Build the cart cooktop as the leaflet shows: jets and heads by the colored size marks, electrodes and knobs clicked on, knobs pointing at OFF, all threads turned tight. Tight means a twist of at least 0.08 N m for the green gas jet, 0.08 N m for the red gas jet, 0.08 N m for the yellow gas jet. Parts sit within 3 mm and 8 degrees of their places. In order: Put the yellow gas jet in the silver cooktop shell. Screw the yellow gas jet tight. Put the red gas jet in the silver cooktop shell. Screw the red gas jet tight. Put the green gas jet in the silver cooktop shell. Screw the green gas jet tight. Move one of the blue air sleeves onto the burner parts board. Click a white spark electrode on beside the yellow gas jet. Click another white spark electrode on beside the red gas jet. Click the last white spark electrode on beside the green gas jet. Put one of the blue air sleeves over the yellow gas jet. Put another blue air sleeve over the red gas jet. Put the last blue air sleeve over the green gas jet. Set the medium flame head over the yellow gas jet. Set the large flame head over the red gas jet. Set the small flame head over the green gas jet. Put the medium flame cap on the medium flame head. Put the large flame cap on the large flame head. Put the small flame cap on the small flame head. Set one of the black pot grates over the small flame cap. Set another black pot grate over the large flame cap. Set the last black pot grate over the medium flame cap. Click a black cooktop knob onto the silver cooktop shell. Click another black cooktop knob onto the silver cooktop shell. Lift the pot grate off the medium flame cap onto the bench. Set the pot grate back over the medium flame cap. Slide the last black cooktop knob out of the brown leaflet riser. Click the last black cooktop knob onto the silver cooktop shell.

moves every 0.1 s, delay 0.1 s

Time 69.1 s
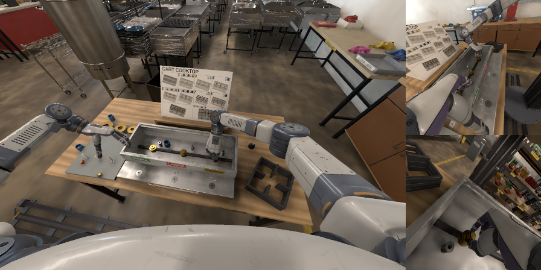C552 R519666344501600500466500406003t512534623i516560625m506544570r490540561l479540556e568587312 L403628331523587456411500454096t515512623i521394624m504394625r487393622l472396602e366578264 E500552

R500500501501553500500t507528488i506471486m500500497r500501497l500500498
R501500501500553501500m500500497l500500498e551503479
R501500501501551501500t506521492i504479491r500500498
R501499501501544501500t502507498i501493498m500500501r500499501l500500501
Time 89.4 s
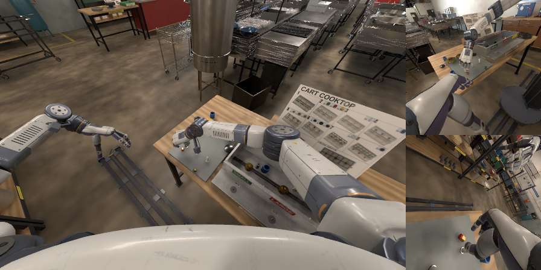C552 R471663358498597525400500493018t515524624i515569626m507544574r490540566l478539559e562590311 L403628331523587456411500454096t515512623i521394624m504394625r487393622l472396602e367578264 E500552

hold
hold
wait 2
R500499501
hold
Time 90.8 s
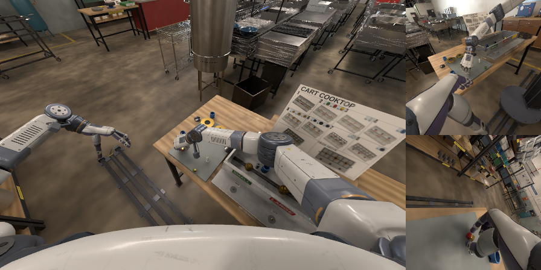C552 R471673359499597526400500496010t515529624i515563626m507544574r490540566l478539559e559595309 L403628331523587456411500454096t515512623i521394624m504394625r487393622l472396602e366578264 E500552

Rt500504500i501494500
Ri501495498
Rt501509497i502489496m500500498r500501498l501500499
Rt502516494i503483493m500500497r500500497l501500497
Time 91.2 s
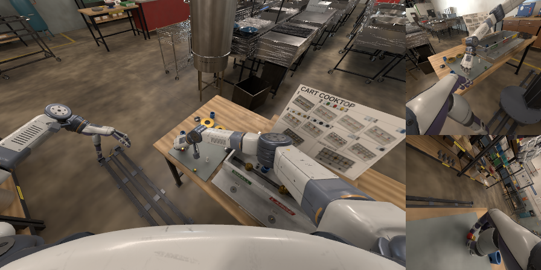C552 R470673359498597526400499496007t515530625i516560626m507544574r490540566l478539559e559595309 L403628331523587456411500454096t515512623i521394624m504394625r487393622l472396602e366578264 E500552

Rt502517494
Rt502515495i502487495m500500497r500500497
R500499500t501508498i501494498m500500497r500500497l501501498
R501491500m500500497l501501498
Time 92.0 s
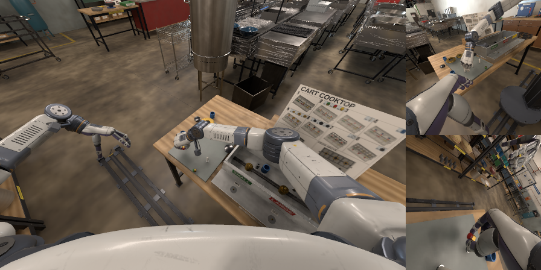C552 R473665356499598521400501495006t515531624i516559625m507544567r490540559l479540554e563591311 L403628331523587456411500454096t515512623i521394624m504394625r487393622l472396602e366578264 E500552

R522475479486493498500t501511497i501490497m500500497
R522485479484493497500t502513497i502489497r500501498
R523493479483492496500t502514496i502487496m500501498r500501499l500501499
R524498478482492496500t502516495i502486495r500501499
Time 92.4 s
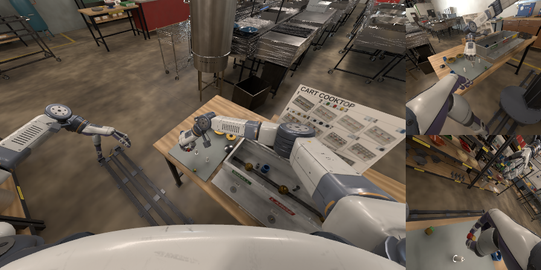C552 R482656347501600501401501485006t515531624i516559625m507544564r490541557l478541552e571587312 L403628331523587456411500454096t515512623i521394624m504394625r487393622l472396602e366578264 E500552

R524500477482492496500t502517494i502484494r500501499
R525500476482492496500r500501499
R525500476482492496500
R525501477482493495500r499501499e501501500
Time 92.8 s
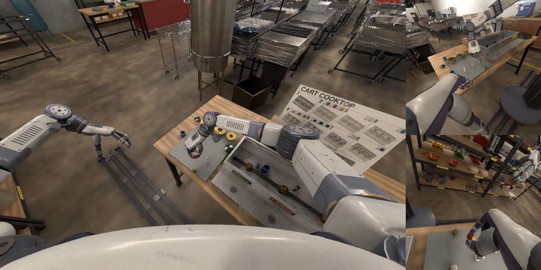C552 R493655336508597477404501473005t516532624i516558625m507545563r490542556l478542551e574588310 L403628331523587456411500454096t515512623i521394624m504394625r487393622l472396602e366578264 E500552

R524501477482493494500
R523501477483492493500
R523502476484492492500
R524502475484492492500
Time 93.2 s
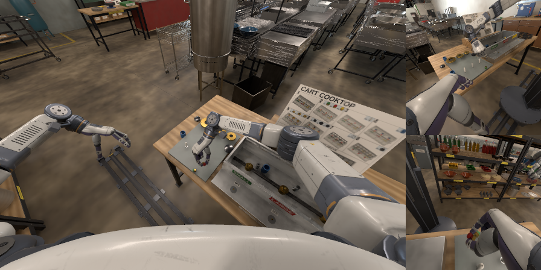C552 R502655327517589458407501464005t516532624i516558625m507545563r489543556l478542551e574588310 L403628331523587456411500454096t515512623i521394624m504394625r487393622l472396602e366578264 E500552

R524502475484492492500
R524502476484492492500
R523502476484492492500
R523506477485492492500t501515495i502486495e495506497
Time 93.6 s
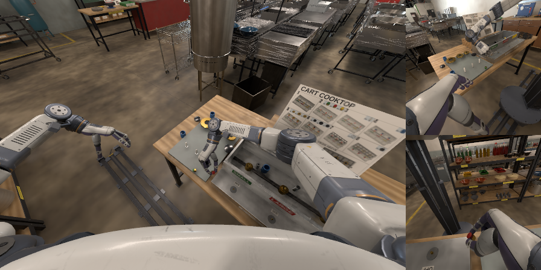C552 R513655315533573440412501452005t516532624i516558625m507545563r489543556l478542551e574591309 L403628331523587456411500454096t515512623i521394624m504394625r487393622l472396602e366578264 E500552

R520510479487493493500t502517495i503484494
R513515486491495494500t501514495i502487495
R505517494494497496500t500509497i501492497
R501512499t501507498i501494498
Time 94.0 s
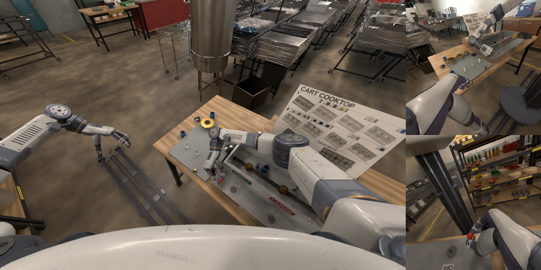C552 R521660307544559433416500445006t515531624i516558625m507545563r489543556l478542551e571595307 L403628331523587456411500454096t515512623i521394624m504394625r487393622l472396602e366578264 E500552

Rt501508498
R500501500m500500501
Rr500500501
R500501500
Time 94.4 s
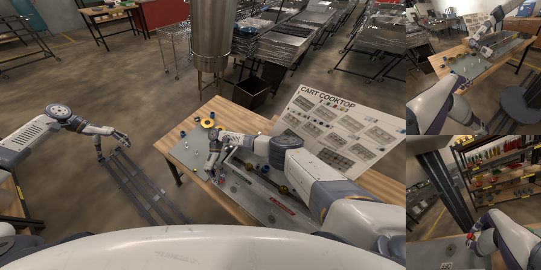C552 R521662307545558432417500444007t515531624i516559625m507545563r489543556l478542551e568597307 L403628331523587456411500454096t515512623i521394624m504394625r487393622l472396602e366578264 E500552

R500503500
R500505500
R500506500
R500506500
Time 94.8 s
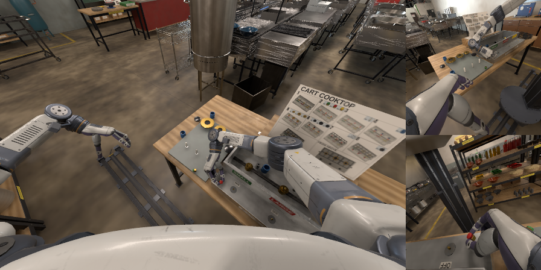C552 R521663307545558432417500444007t515531624i516559625m507545564r490543557l478542551e567597306 L403628331523587456411500454096t515512623i521394624m504394625r487393622l472396602e366578264 E500552

R500506500
R500504500
R500499500t500510498i501492498
Rt499510497i501491497r500500499
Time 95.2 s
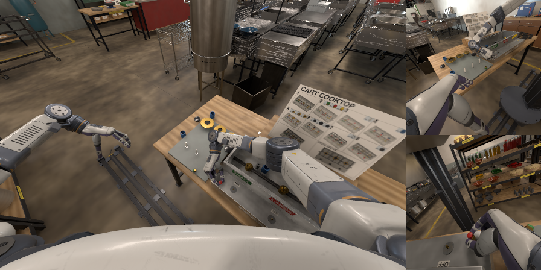C552 R521665307546558432417500444006t517531624i516559625m507545564r490543557l478542551e566598306 L403628331523587456411500454096t515512623i521394624m504394625r487393622l472396602e366578264 E500552

Rm500500499
Rt500510497i502489497
R500500500
hold
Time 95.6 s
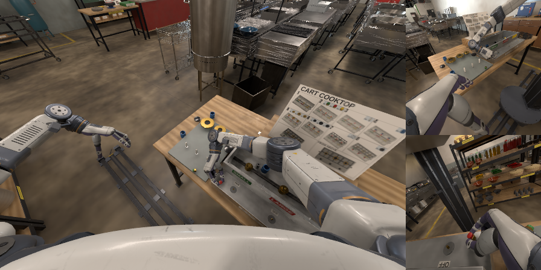C552 R521664307545558432417500444006t515532624i516559625m507545563r490542556l478542551e566598306 L403628331523587456411500454096t515512623i521394624m504394625r487393622l472396602e366578264 E500552

Rt500507498i501493498
Rt500502499i500498499
R500499500t500499500i500501500
Rt500497500i499504500
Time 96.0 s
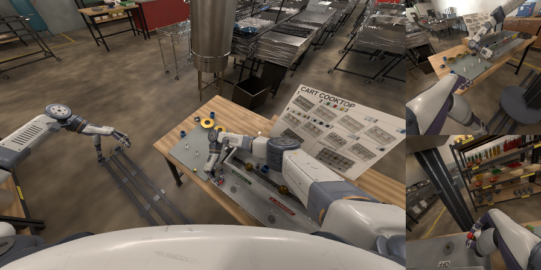C552 R521664307545558432417500444007t515531624i516559626m507545563r490542556l478542551e566598306 L403628331523587456411500454096t515512623i521394624m504394625r487393622l472396602e366578264 E500552

Rt500495500i499507500m500500501r500500501
Rt500492500i499510499m500500502r500498503l500500503
Rt500496500i500507499m499499507r500498506l501498505
Ri500503500m499499504r500499504l501497504
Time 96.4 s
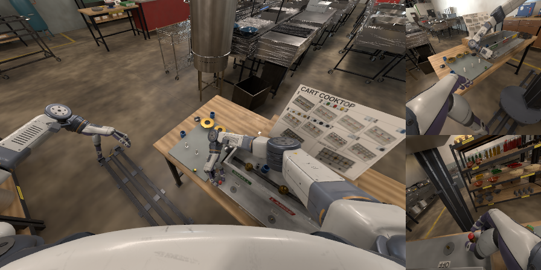C552 R521664307545558432417500444017t515525624i515568625m507545564r490541558l478542553e566598306 L403628331523587456411500454096t515512623i521394624m504394625r487393622l472396602e366578264 E500552

Rm499499508l501498504
Rm500499504r500500502l500499504
R500497499504499503500m500499504l500500503
R500495499508497507500m500500502r500500502
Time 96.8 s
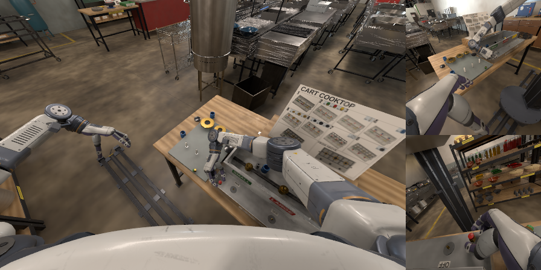C552 R521664307545558432417500444017t515524624i515570626m506543572r490541562l478539558e566598306 L403628331523587456411500454096t515512623i521394624m504394625r487393622l472396602e366578264 E500552

R501493499512497510500m500500502r500500502
R502494498514496511500r500500502
R502493498515496512500r500500502
R501493498514496512500m500501501
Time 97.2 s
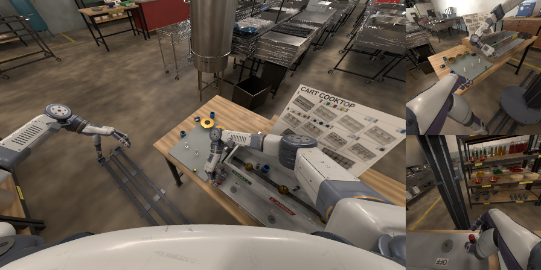C552 R521663307541573444420499441017t515524624i515569626m506543573r490541564l478539559e576595306 L403628331523587456411500454096t515512623i521394624m504394625r487393622l472396602e366578264 E500552

R501492498514497512500
R501493498514497512500i500498500
R502494498514496512500t500505499i500494499m500500499e526490494
R502494497514496511500t500501500i500499500m500500501
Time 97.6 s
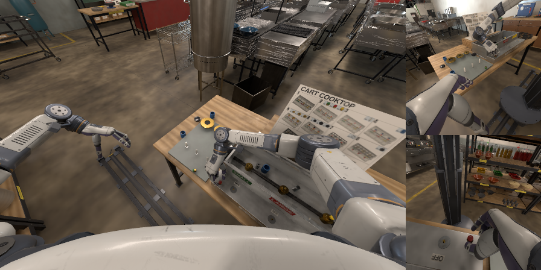C552 R521660307529588464423499436017t515524624i515569626m506544574r490541566l478539559e588591303 L403628331523587456411500454096t515512623i521394624m504394625r487393622l472396602e366578264 E500552

R502493497514496512500m500500501
R502493498513496513500m500500501
R503493498513496513500
R503494498512496512500
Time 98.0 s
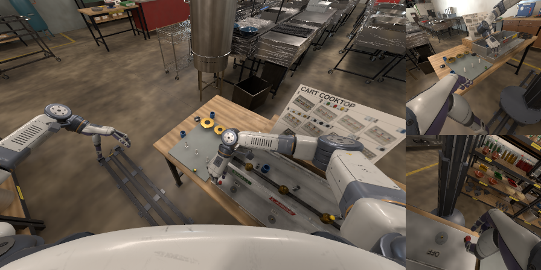C552 R521658306515598484427500432015t515526624i515568625m506543575r490541566l478539559e598588300 L403628331523587456411500454096t515512623i521394624m504394625r487393622l472396602e366578264 E500552

R502495499510497510500
R501497499507498508500
hold
R501500500
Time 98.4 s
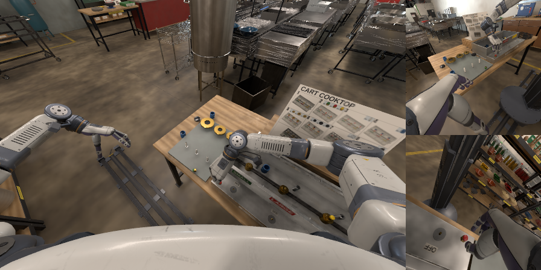C552 R521656306501600500430500428015t515526624i515568626m506543575r490541566l478539559e606587294 L403628331523587456411500454096t515512623i521394624m504394625r487393622l472396602e366578264 E500552

R500499501500500500500
hold
R500500500
Re499512493
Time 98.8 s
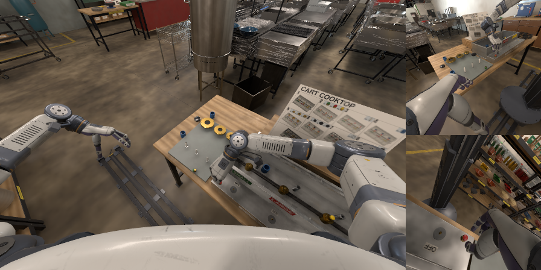C552 R521655306500600500430500428015t515526624i515568626m506543575r490541566l478539559e607587294 L403628331523587456411500454096t515512623i521394624m504394625r487393622l472396602e366578264 E500552

Re498524485
Re496530481
Re494530480
Re492530480
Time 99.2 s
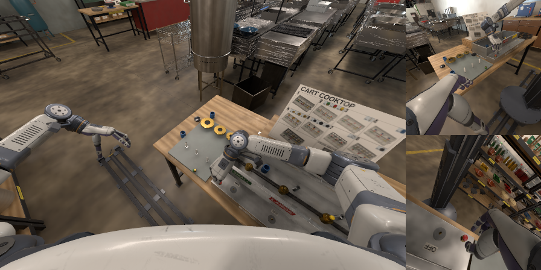C552 R521656306500600500430500428015t515526624i515568626m506543575r490541566l478539559e606595289 L403628331523587456411500454096t515512623i521394624m504394625r487393622l472396602e366578264 E500552

Re489530480
Re487530480
Re484529479
Re481529479
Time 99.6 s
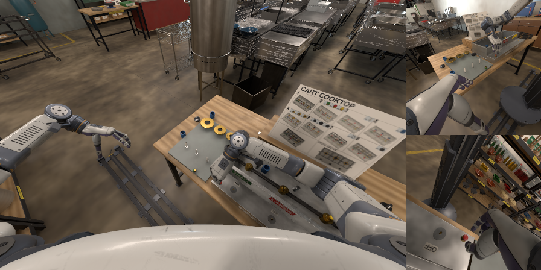C552 R521656306500600500430500428015t515526624i515568626m506543575r490541566l478539559e602607281 L403628331523587456411500454096t515512623i521394624m504394625r487393622l472396602e366578264 E500552

Re479527479
Re476527479
Re477523482
hold
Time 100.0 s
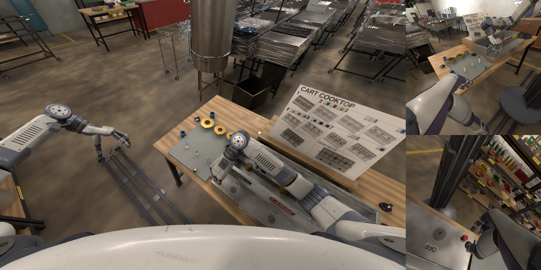C552 R521656306500600500430500428015t515526624i515568626m506543575r490541566l478539559e593618272 L403628331523587456411500454096t515512623i521394624m504394625r487393622l472396602e366578264 E500552

hold
hold
R500509500
R500518499501501500500t500504500i500495500
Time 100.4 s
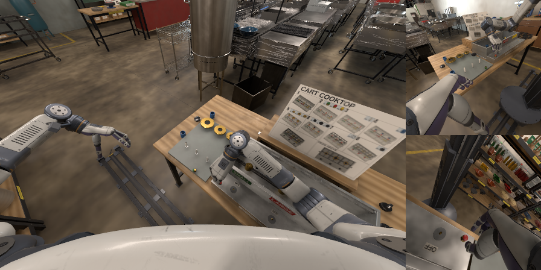C552 R521656306500600500430500428015t515526624i515568626m506543575r490541566l478539559e590621270 L403628331523587456411500454096t515512623i521394624m504394625r487393622l472396602e366578264 E500552

R500522499
R501519500500501500500t500504500i500494500
R500512500t500504500i500494500
R500505500i501494500
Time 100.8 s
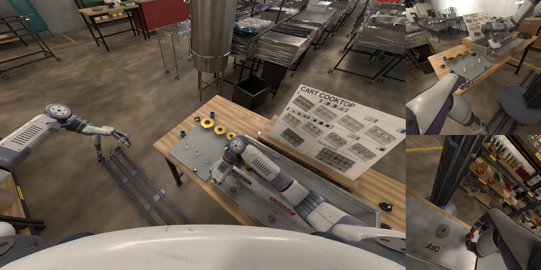C552 R522663306500600500429500429010t515529624i515563626m506543575r490541566l478539559e590622268 L403628331523587456411500454096t515512623i521394624m504394625r487393622l472396602e366578264 E500552

Rt500503500i501494500
Rt499500500i501497499
Rt500506498i501492497m500500498r500500499
Rt501513496i502486495m500500497r500500497l501500497
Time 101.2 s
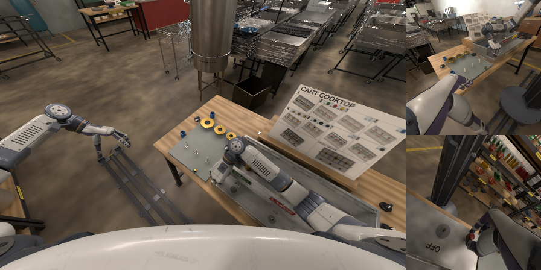C552 R522664306500600500429500429006t515530624i516559626m506543575r490541566l478539559e590623267 L403628331523587456411500454096t515512623i521394624m504394625r487393622l472396602e366578264 E500552

Rt502518494i502484494m500500497
Rm500500497r500500497
R500498500i503484494m500500497r500500497l501501498
R502490500m500500497l501501498
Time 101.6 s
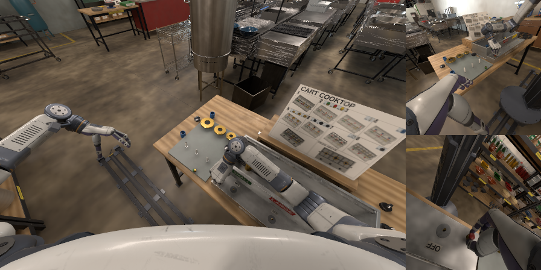C552 R522664306500600500429500429004t515532624i516558625m506544571r490540563l479539556e590623267 L403628331523587456411500454096t515512623i521394624m504394625r487393622l472396602e366578264 E500552

R506479500m500500497r500500497l500501498
R516469499500502500500e521487504
R527463498500503500500m500500497r500501497l500500498e530481501
R535460497500504500500e539474500
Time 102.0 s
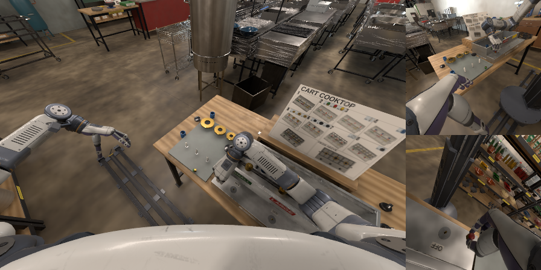C552 R526655306501600500428501431004t515532624i517558625m506544568r490540559l479540554e594620268 L403628331523587456411500454096t515512623i521394624m504394625r487393622l472396602e367578264 E500552

R540462496500504500500t503517495m500500497r500501498l500501498e542470497
R546470497499507500500e544471487
R551479497499509500500m500501497r500501498l500501499
R554490496499511500500
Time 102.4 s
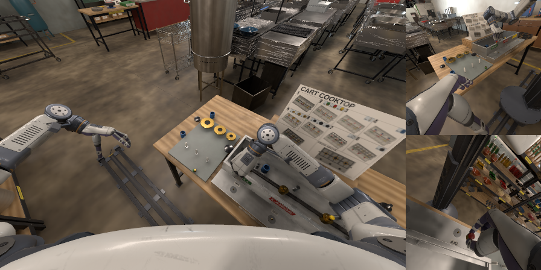C552 R543641304500600501423501437004t515532624i517558626m507544565r490542557l478541552e610609266 L403628331523587456411500454096t515512623i521394624m504394625r487393622l472396602e366578264 E500552

R557496495500511500500
R558500495500511500500
R558501496500511500500
R556504496500512500500e523468466
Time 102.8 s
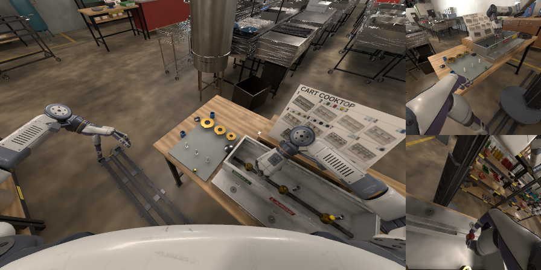C552 R567639302500600501414500450004t516532624i517558626m507545563r490542556l478541551e626596251 L403628331523587456411500454096t515512623i521394624m504394625r487393622l472396602e366578264 E500552

R554508496500512499500e518471469
R551519496500509499500
R547529497500506499500
R539536497500503500500
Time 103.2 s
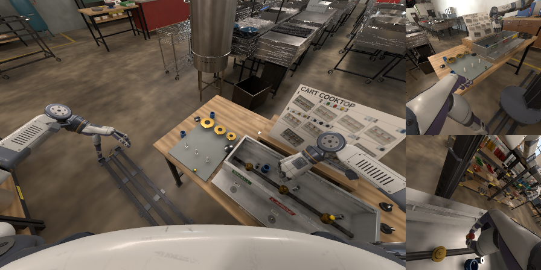C552 R586643301500600501407501462004t516532624i517558626m507545563r490542556l478541551e634583238 L403628331523587456411500454096t515512623i521394624m504394625r487393622l472396602e366578264 E500552

R532536498500502500500
R520532499500502499500
R509525499500502499500
R502514500
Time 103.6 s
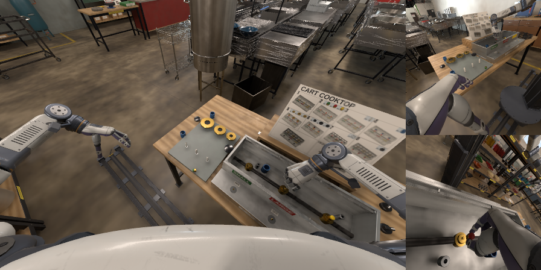C552 R600658299500600500406500466004t516532624i517558626m507545563r490542556l478541551e633585235 L403628331523587456411500454096t515512623i521394624m504394625r487393622l472396602e366578264 E500552

hold
hold
hold
R499500499
R498501497499500500500
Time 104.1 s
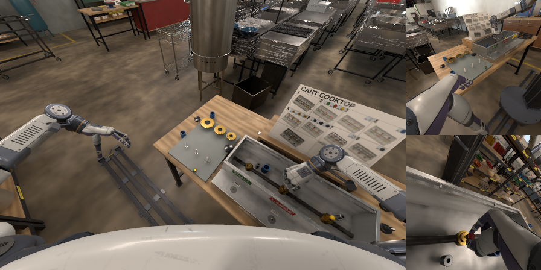C552 R600660299501600500406501467004t516532624i517558626m507545563r490542556l478541551e632587235 L403628331523587456411500454096t515512623i521394624m504394625r487393622l472396602e366578264 E500552

R498503497
R498505498
R499506500t504517495r499501500l500500499
R500506501
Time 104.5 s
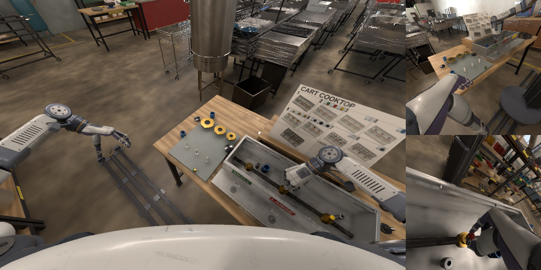C552 R600662298501600500406500467004t516532624i517558626m507545563r490542556l478541551e632588235 L403628331523587456411500454096t515512623i521394624m504394625r487393622l472396602e366578264 E500552

R500506500
R500506500
R500505500
R500503499
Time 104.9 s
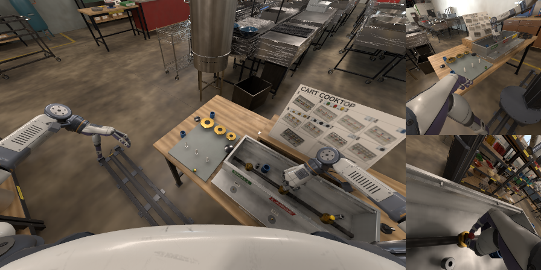C552 R599664299500600500406500467005t517532624i517558626m507545563r489543556l478541551e631590235 L403628331523587456411500454096t515512623i521394624m504394625r487393622l472396602e366578264 E500552

R500500500
Rt501516495
hold
R500500499
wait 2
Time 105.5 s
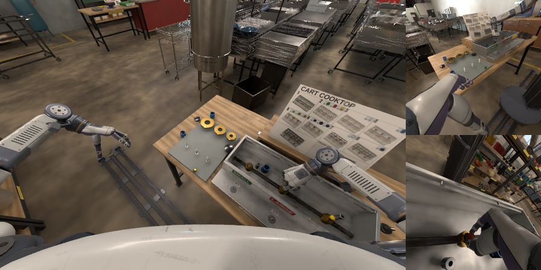C552 R600664299501600500406500467005t517532624i516558626m507545563r489543556l478541551e631590236 L403628331523587456411500454096t515512623i521394624m504394625r487393622l472396602e366578264 E500552

R500500500500503500500i502485494
R500500500500519501500t501508498i501493498
R500500500500535501500t500499500i500501500
R501500499500537501500t500498500i500503500
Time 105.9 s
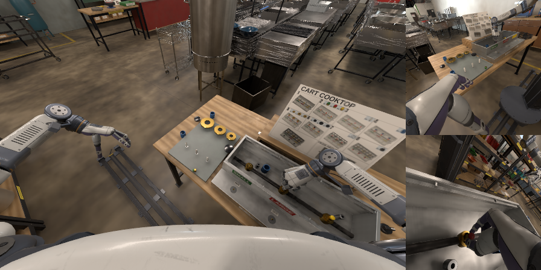C552 R599664299500600500403500477005t517532624i516558626m507545563r489543556l478541551e632589233 L403628331523587456411500454096t515512623i521394624m504394625r487393622l472396602e366578264 E500552

R501500499501530500500t501496500i500504500
R501500501501517500500t500494500i499508500m500499503r500499502l501499502
R501501501500503500500i499507500m500500504r501497504l500499503
R501501501500480500500t498498500m500499508r500498506l501498506
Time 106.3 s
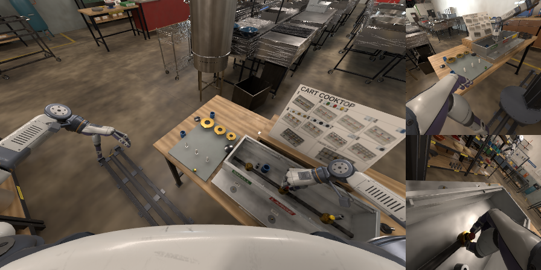C552 R600664299500600500402500518011t517528625i516563626m507545563r490543556l478541551e633584224 L403628331523587456411500454096t515512623i521394624m504394625r487393622l472396602e366578264 E500552

R500501500500460500500i499501500r500499504l500500504
R500500501501450500500t499501500m500501504l501500502
R500500501500447500500m500500502r500500502l500500502
R500499500500446500500m500500502
